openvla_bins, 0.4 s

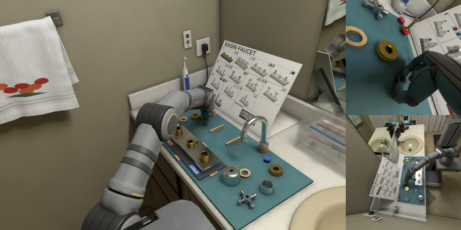R 148 28 1073, 12 83 54, 28 -55 79, 8, tips 14 24 90, 15 52 91, 5 37 60. Base. Camera 630, -11 -83 -54

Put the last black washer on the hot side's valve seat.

83 125 82 128 128 128 23 128 128 128 128 128 128 128 128 128 128 128 128
